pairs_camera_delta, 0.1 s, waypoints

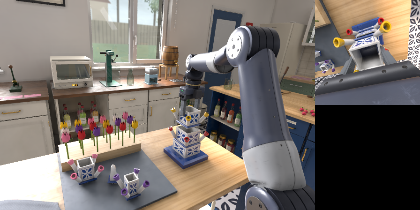R 148 33 860, -6 94 33, 85 -13 52, 68. Base. Camera 553, 5 -94 -34

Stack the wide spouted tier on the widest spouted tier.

position x=+6 y=+2 z=+8 rotation rx=+0.3 ry=+0.1 rz=-0.1 grip=-12 | base forward=+0 left=+0 turn_left=+0.0
